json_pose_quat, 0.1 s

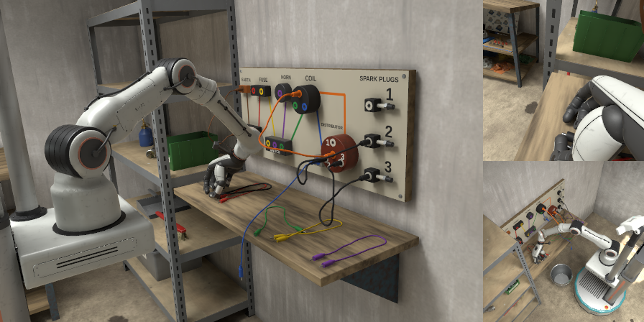R 572 375 761, -42 6 -91, 14 99 0, 12, tips 24 43 155, 25 91 157, 9 62 105, -14 58 93, -31 56 84. Base. Camera -118 -1049 1315, 49 83 -26, 85 -52 -7
{"arm": {"position": [0.572, 0.375, 0.761], "rotation": [0.215, -0.067, -0.974, -0.014], "gripper": 0.012, "thumb": [0.024, 0.043, 0.155], "index": [0.025, 0.091, 0.157], "middle": [0.009, 0.062, 0.105], "ring": [-0.014, 0.058, 0.093], "little": [-0.031, 0.056, 0.084]}, "base": [0.000, 0.000, 0.000]}

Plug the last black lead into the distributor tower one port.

{"arm": {"position": [0.586, 0.373, 0.760], "rotation": [0.214, -0.068, -0.974, -0.015], "gripper": 0.013, "index": [0.025, 0.091, 0.156], "middle": [0.008, 0.061, 0.105], "ring": [-0.014, 0.057, 0.093], "little": [-0.030, 0.056, 0.084]}}
